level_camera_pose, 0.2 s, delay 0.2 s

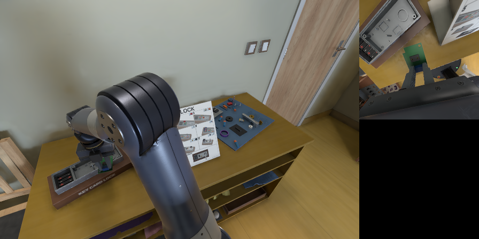R -281 543 383, 1 100 -1, 96 -1 29, 21. Base. Camera 734, 0 64 77, 100 0 0
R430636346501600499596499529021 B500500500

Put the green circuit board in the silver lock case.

R410641352501600499588500548000
